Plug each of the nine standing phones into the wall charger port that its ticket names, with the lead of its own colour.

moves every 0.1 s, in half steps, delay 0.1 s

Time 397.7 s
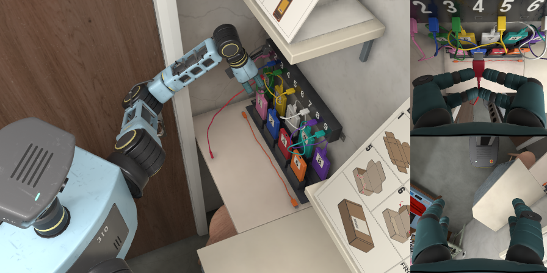C554 R468671278500600500549500587112t519434631i519566631m481566631r481434631e407639237 L524731466534593513533501406009t519513607i519487607m481494609r481505608e442719442

L546546518489500532500
L535534513491500526500
L521518508
hold
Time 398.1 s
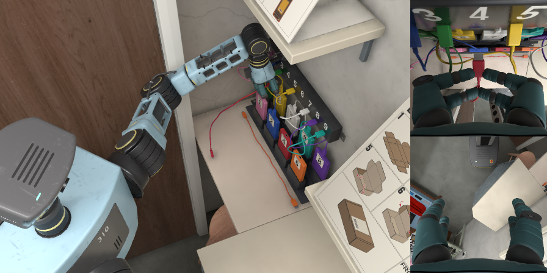C554 R468671278500600500549500587112t519434631i519566631m481566631r481434631e407639237 L532740469515599506533501406009t519513607i519487607m481494609r481505608e455714445

hold
hold
hold
hold
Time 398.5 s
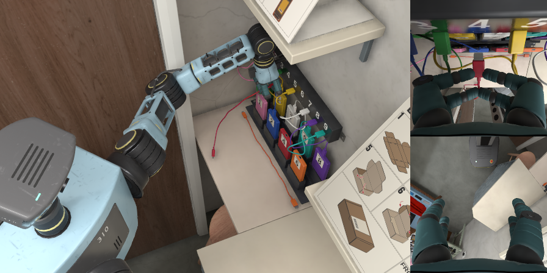C554 R468671278500600500549500587112t519434631i519566631m481566631r481434631e407639237 L533741470512599505533501406009t519513607i519487607m481494609r481505608e458712445

hold
hold
hold
hold
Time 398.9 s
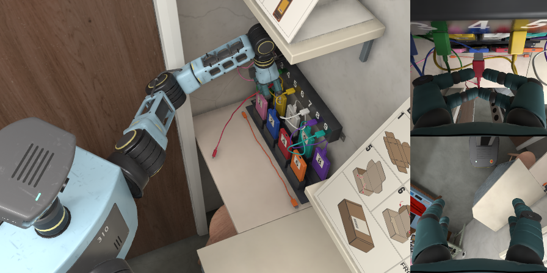C554 R468671278500600500549501587112t519434631i519566631m481566631r481434631e407639237 L533741470513599505533501406009t519513607i519487607m481494609r481505608e458712445

hold
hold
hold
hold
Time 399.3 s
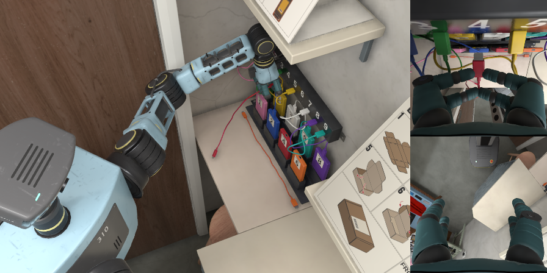C554 R468671278500600500549500587112t519434631i519566631m481566631r481434631e407639237 L533741470513599505533501406009t519513607i519487607m481494609r481505608e458712445

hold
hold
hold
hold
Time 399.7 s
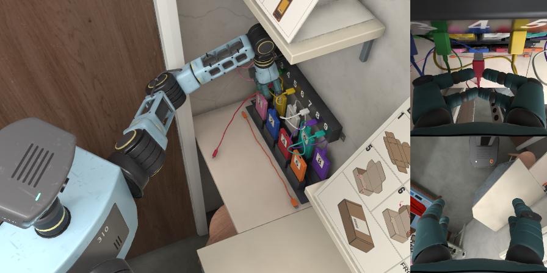C554 R468671278500600500549501587112t519434631i519566631m481566631r481434631e407639237 L533741470513599505533501406009t519513607i519487607m481494609r481505608e458712445

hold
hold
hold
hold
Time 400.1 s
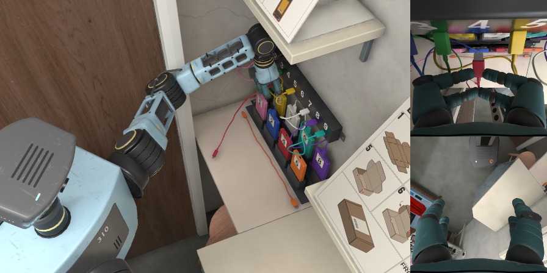C554 R468671278500600500549500587112t519434631i519566631m481566631r481434631e407639237 L533741470513599505533501406009t519513607i519487607m481494609r481505608e458712445

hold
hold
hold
L510498503499500502500
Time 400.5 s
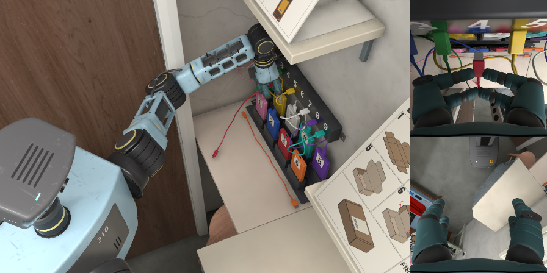C554 R468671278500600500549500587112t519434631i519566631m481566631r481434631e407639237 L533741470513599505533501406009t519513607i519487607m481494609r481505608e458712445

L523498506
L527498507
L523500506
L514498505
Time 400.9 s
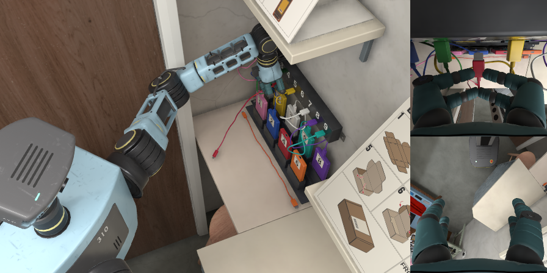C554 R468671278500600500549500587112t519434631i519566631m481566631r481434631e407639237 L536741471512599505533501406009t519513607i519487607m481494609r481505608e461711445

L508498503
L505498503501498498500
L505498503501498496500
L509500504502500494500
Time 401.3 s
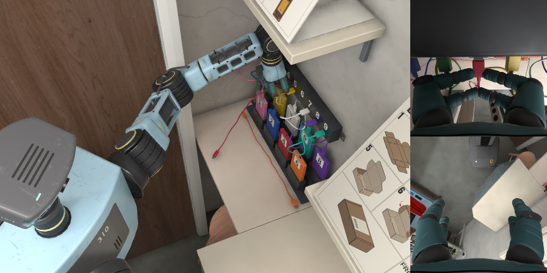C554 R468671278500600500549500587112t519434631i519566631m481566631r481434631e407639237 L539741472512599505533501406009t519513607i519487607m481494609r481505608e463710445

L512500504503500492500
L514502505503500492500
L515502506503500492500
L517502507503500492500
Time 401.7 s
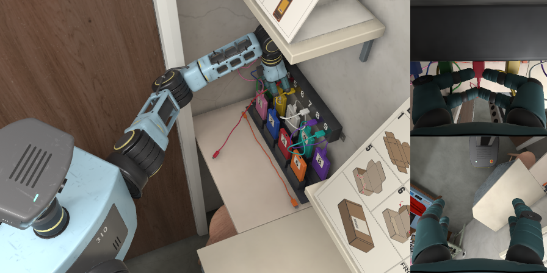C554 R467671278500600500549500587112t519434631i519566631m481566631r481434631e408639237 L540741472515599506533501406009t519513607i519487607m481494609r481505608e463710444

L521502508502500494500
L526504509502500494500
L527504510
hold
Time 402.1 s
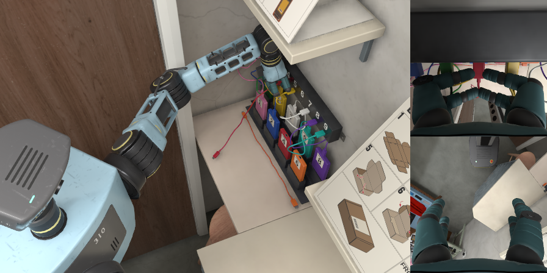C554 R466671278500600500549500587112t519434631i519566631m481566631r481434631e408639237 L541741473519598508533501406009t519513607i519487607m481494609r481505608e463711444

L523506509500500500500
hold
L515506506500500500500
hold
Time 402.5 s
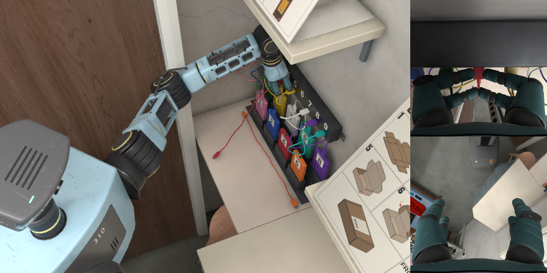C554 R466671278500600500549500587112t519434631i519566631m481566631r481434631e408639237 L542741473521597508533501406009t519513607i519487607m481494609r481505608e463711444

hold
hold
L504502501497500508500
L495498497495500511500i500517486r500482483
L494498498t500493495i500512491m500512488r500489489
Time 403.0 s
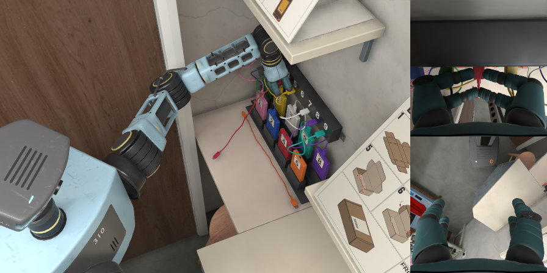C554 R466671278500600500549500587112t519434631i519566631m481566631r481434631e408639237 L542741473521597509533501406009t519513607i519487607m481494609r481505608e463711444

L495498497497500508500t500500499i500503498m500499497r500502497
L497498498t500505502i500495502m500488500r500512501
Lt500506502i500494502m500486501r500514501
Lt500505502i500494502m500489502r500511502
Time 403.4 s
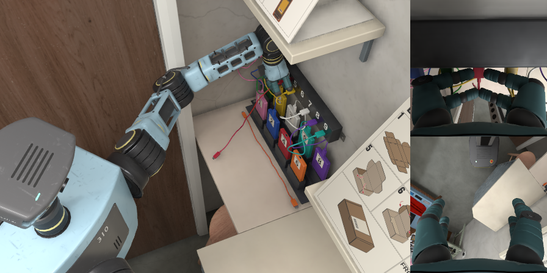C554 R468671278500600499549501587112t519434631i519566631m481566631r481434631e408639237 L542741473517598507533501406013t519515607i519486608m481492607r481508607e464710444

Lm500495501r500505501
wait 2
L497498498t500501501
L497496498
L494490498t500501501
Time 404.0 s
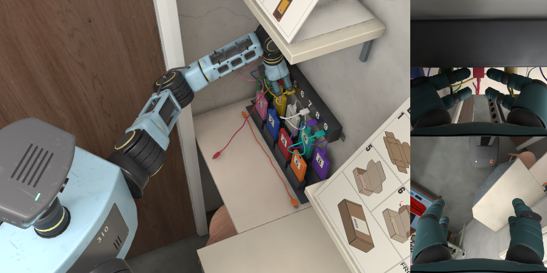C554 R468671278500600500549500587112t519434631i519566631m481566631r481434631e408639237 L541741473517598506533501406022t519519609i519481609m481481609r481519609e464710444

L492484497t500503501i500498500m500498500r500502500
L480478493
L467474488t500501500i500499500m500498500r500502500
L444476479t500500499
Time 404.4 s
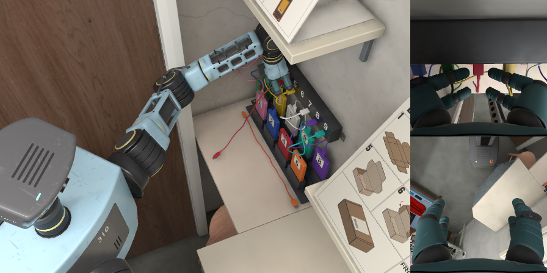C554 R468671278500600500549501587112t519434631i519566631m481566631r481434631e407639237 L541739472516598506533501406026t519521610i519479609m481480609r481520609e463710444

L430480474
L442486478
L463492486
hold
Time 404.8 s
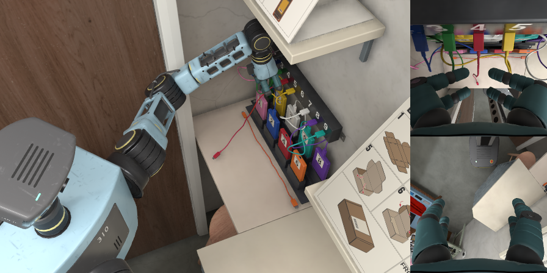C554 R468671278500600500549501587112t519434631i519566631m481566631r481434631e407639237 L532736469517598507533501406026t519521609i519479609m481479609r481521609e456714444

hold
hold
hold
L477496491502524497500
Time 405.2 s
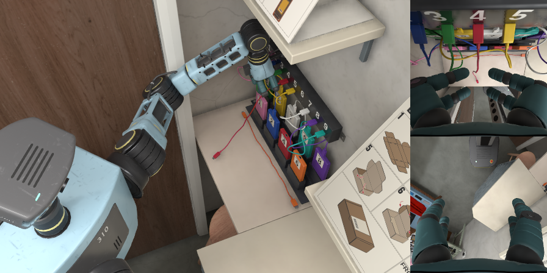C554 R468671278500600500549501587112t519434631i519566631m481566631r481434631e408639237 L530735468516598507533501406026t519521609i519479609m481479609r481521609e455715444

L458498483506550495500
L439514476511578488500
L428534470514596483500
L426556469520608480500e386552463
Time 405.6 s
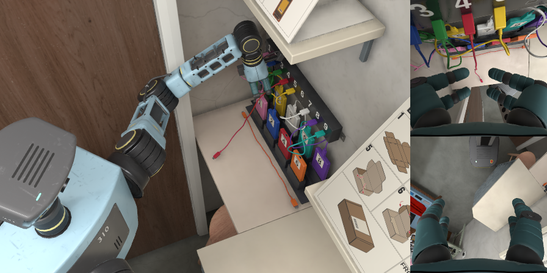C554 R468671278500600500549501587112t519434631i519566631m481566631r481434631e407639237 L526736466520598506513503401026t519521609i519479609m481479609r481521609e450718443

L426570469524612480500
L431580473529614484500
L434586475532612486500e411554436
L439590479535612488500e425550434
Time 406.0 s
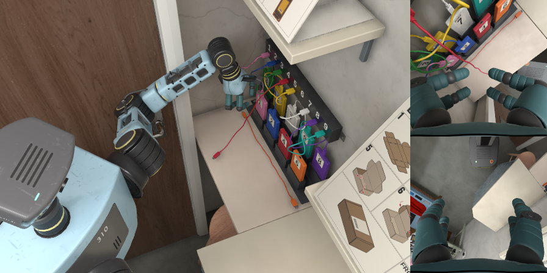C554 R468671278500600500549501587112t519434631i519566631m481566631r481434631e408639237 L515746462533594502455517412026t519521609i519479609m481479609r481521609e432726437

L444592479539610494500e442554429
L448594483543610499500e448536438
L452594485544610504500e462534443
L454596489545610510500e467520457
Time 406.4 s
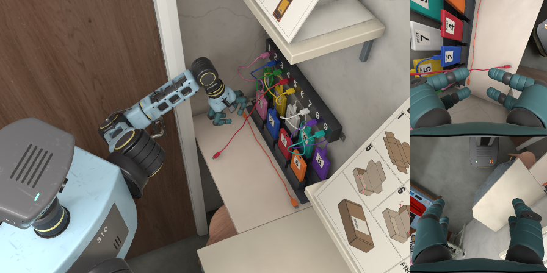C554 R468671278500600499549501587112t519434631i519566631m481566631r481434631e408639237 L506761459538593499415534459026t519521609i519479609m481479609r481521609e420734426

L457596491544608514500e478520462
L462596495542608520500e484508478
L468596497541608525500e493510485
L473600500539608531500e500498503
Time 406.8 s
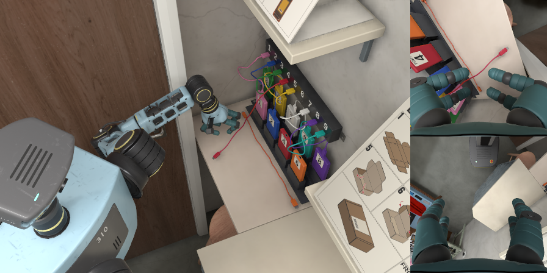C554 R468671278500600500549500587112t519434631i519566631m481566631r481434631e408639237 L499777457532595501408531523026t519521609i519479609m481479609r481521609e416738419

L476604503537602534500e511502508
L482600504528582533500e521510505
L491594506520558527500e525516503
L497576505
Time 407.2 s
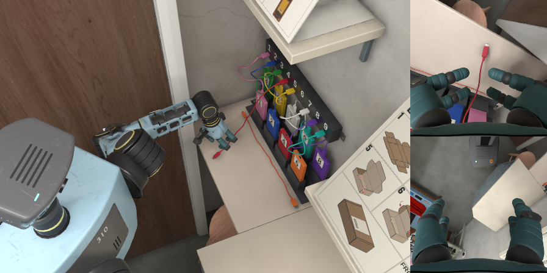C554 R468671278500600500549500587112t519434631i519566631m481566631r481434631e408639237 L495794458517598507433506574026t519521609i519479609m481479609r481521609e417738420

L500558503507514507500
L499534502
L500516500
L498504499500500500500
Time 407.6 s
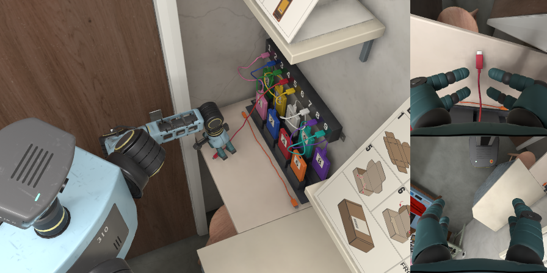C554 R468671278500600500549500587112t519434631i519566631m481566631r481434631e408639237 L495805459511599510444498583026t519521609i519479609m481479609r481521609e420740420

hold
hold
hold
L500510503498500499500
L501524506497500500500
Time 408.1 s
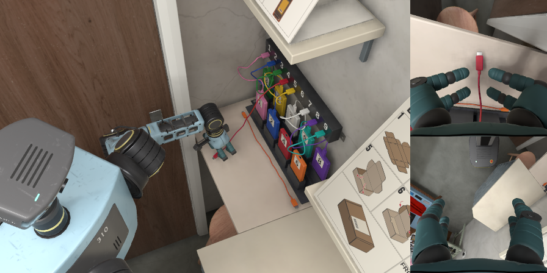C554 R468671278500600500549500587112t519434631i519566631m481566631r481434631e408639237 L495805459511599510444498583026t519521609i519479609m481479609r481521609e420741420

L503534507
L504536505t500499500
L503530502t500497499i500505498m500505498r500495498
L502524501t500498500i500503500m500502500r500498500
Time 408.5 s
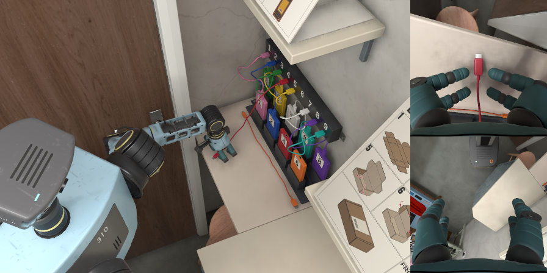C554 R468671278500600500549500587112t519434631i519566631m481566631r481434631e408639237 L495811460511599508444499583026t519521609i519479609m481479609r481521609e423742420

L500516500t500497498i500506497m500506497r500494497
Lt500500501i500500501m500500501r500500501
Lt500500501i500499501
Lt500496501i500504501m500504501r500496501
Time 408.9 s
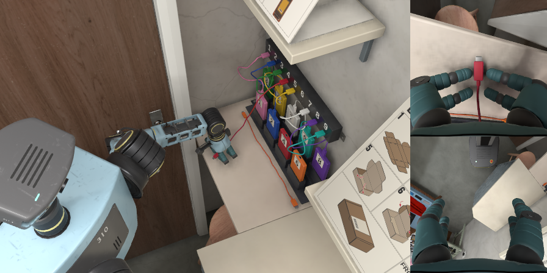C554 R468671278500600500549500587112t519434631i519566631m481566631r481434631e408639237 L496813460511599509444499583019t519518608i519483608m481483608r481517608e424742420

hold
Lt500495500i500505500m500505500r500495500
Lt500495500i500505500m500505500r500495500
Lt500497500i500502500m500505500r500495500
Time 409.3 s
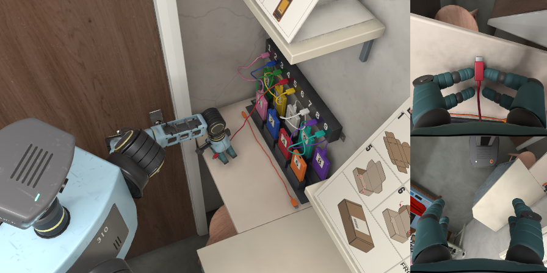C554 R468671278500600500549500587112t519434631i519566631m481566631r481434631e408639237 L496813460511599509444499583011t519514609i519487609m481487609r481513609e424742420

Lt500501500i500499500m500505500r500495500
Lm500505500r500495500
Lm500505500r500495500
Lt500497498i500504498m500503498r500497498
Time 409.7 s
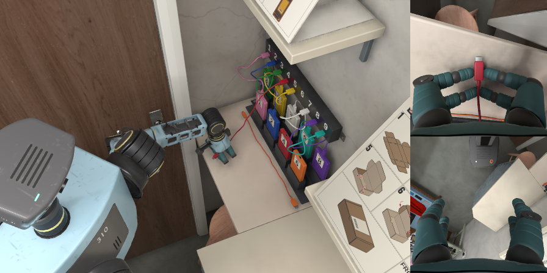C554 R468671278500600500549500587112t519434631i519566631m481566631r481434631e408639237 L496813460511599509444499583012t519514609i519486609m481493609r481507609e424742420

Lt500491494i500512492m500509492r500491492
Lt500487490i500518485m500515485r500485485
Lt500488490i500518484m500516484r500484484
Lt500488491i500519484
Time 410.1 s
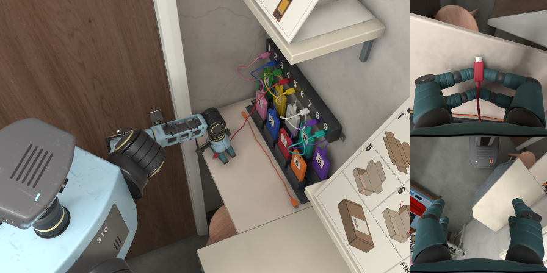C554 R468671278500600500549500587112t519434631i519566631m481566631r481434631e408639237 L496813460511599509444499583006t519511607i519489608m481495607r481505607e424742420

L498494499m500515486r500485486
L498490499i500518484
L498482499
L498474499
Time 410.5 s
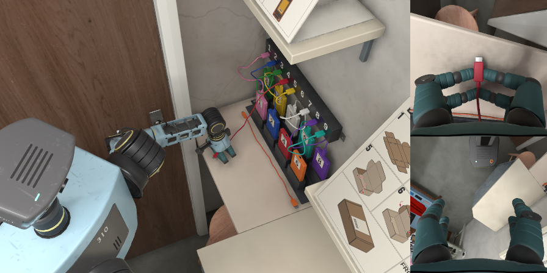C554 R468671278500600500549500587112t519434631i519566631m481566631r481434631e408639237 L496813460511599509444499583006t519511607i519489608m481495607r481505607e424742420

L498460499
L496452499
L497460500
hold
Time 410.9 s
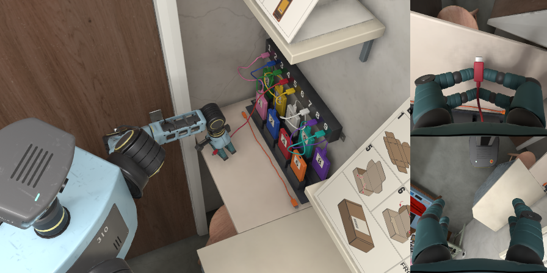C554 R468671278500600499549501587112t519434631i519566631m481566631r481434631e408639237 L495807460511599509444499583006t519511607i519489608m481495607r481505607e422741421

L498490499
hold
hold
hold
L498478496501502496500
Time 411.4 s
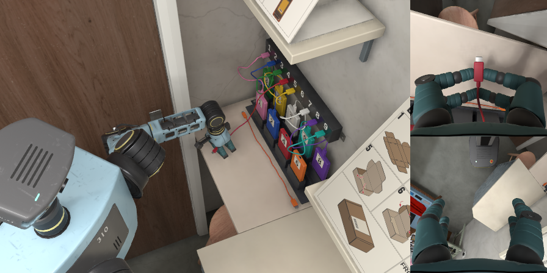C554 R468671278500600499549501587112t519434631i519566631m481566631r481434631e408639237 L496805460511599509444499583006t519511607i519489608m481495607r481505607e422740421

L503456495503504490500
L524430487508508471500
L552414483514510453500t500489493i500518483
L582408475518512437500e471518452
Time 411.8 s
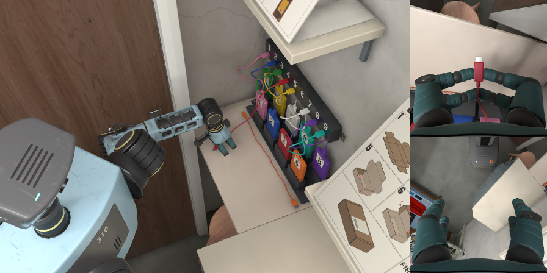C554 R468671278500600499549501587112t519434631i519566631m481566631r481434631e408639237 L498798459520598510446502584006t519511607i519489608m481495607r481505607e419739420

L607408471524514429500e485530445
L623412470529514425500e502540442
L631414468532514424500t500488491i500518484
L633414470535514427500
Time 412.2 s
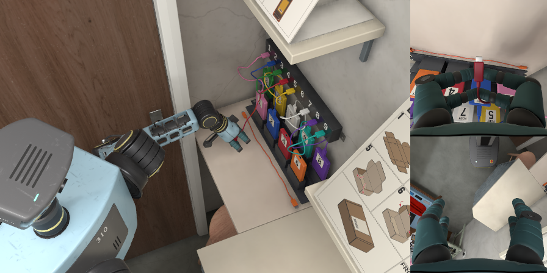C554 R468671278500600499549501587112t519434631i519566631m481566631r481434631e408639237 L515783455555581519455509589006t519511608i519489608m481495607r481505607e416743413

L633410470538512429500
L630408473540512430500
L624410478541512433500e557540472
L612436492533510447500
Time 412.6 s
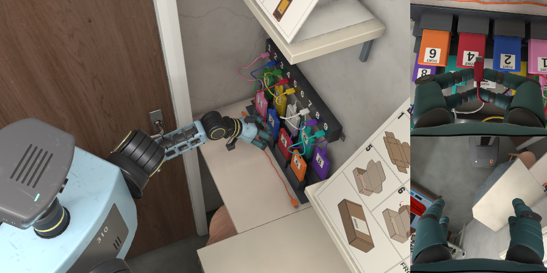C554 R468671278500600500549500587112t519434631i519566631m481566631r481434631e408639237 L540767451584546528466505594006t519511607i519489608m481495607r481505607e424751405

L596466507521506464500
L573494515
L550510516
L527512510502500497500
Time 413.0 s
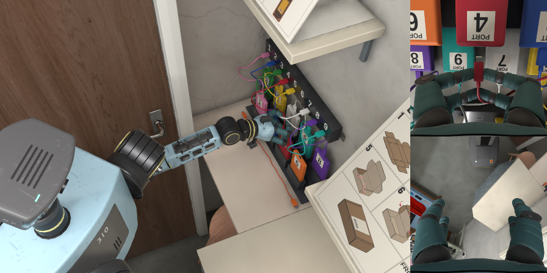C554 R468671278500600500549500587112t519434631i519566631m481566631r481434631e408639237 L553763452591530529469502595006t519511607i519489608m481495607r481505607e431754406

hold
hold
L498498499
hold
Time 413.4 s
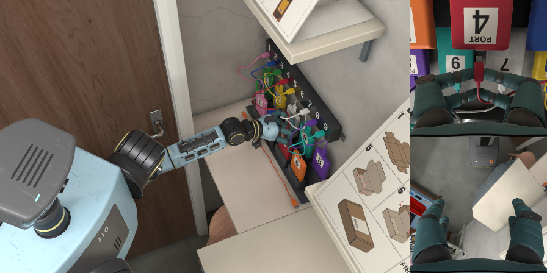C554 R468671278500600500549500587112t519434631i519566631m481566631r481434631e408639237 L556765453591529530469501595006t519511607i519489608m481495607r481505607e435754407

hold
L496502499503498495500
L494504501503496492500
L493506500503496492500
L496504499
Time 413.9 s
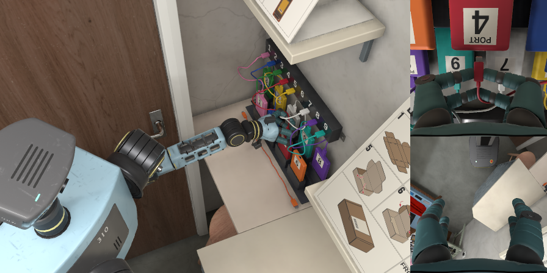C554 R468671278500600500549501587112t519434631i519566631m481566631r481434631e408639237 L555765453591526531467501595006t519511607i519489608m481495607r481505607e435755406

L497502498
hold
hold
hold
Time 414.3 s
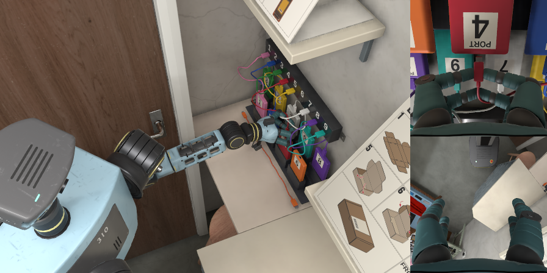C554 R468671278500600500549500587112t519434631i519566631m481566631r481434631e408639237 L555766453591525532467501594006t519511607i519489608m481495607r481505607e435755405

hold
L497498500
L497500500
L497502500
L496504499
L496506499
L496506499
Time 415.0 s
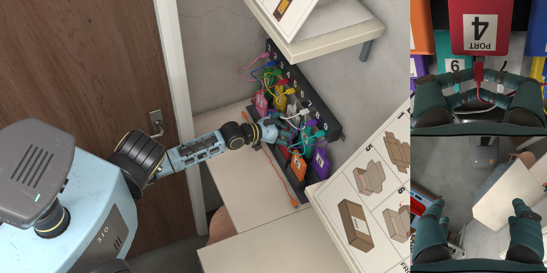C554 R468671278500600500549500587112t519434631i519566631m481566631r481434631e408639237 L555766453591525532467501594006t519511607i519489608m481495607r481505607e435755405

L497510500
L499512502
L500516503
L502518504
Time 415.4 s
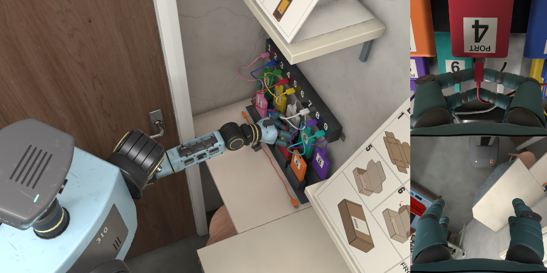C554 R468671278500600500549500587112t519434631i519566631m481566631r481434631e408639237 L555767453591525532467501594006t519511607i519489608m481495607r481505607e434755405

L502522504
L502524504
L502524504
hold
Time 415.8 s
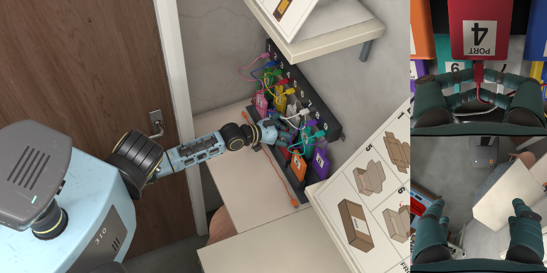C554 R467671278500600500549500587112t519434631i519566631m481566631r481434631e408639237 L555768453592525532467501594006t518511607i519489608m481495607r481505607e435755406

hold
hold
hold
L499506502t500491494i500516488m500512490r500488490
L496498499t500503504i500502501m500498503r500502503
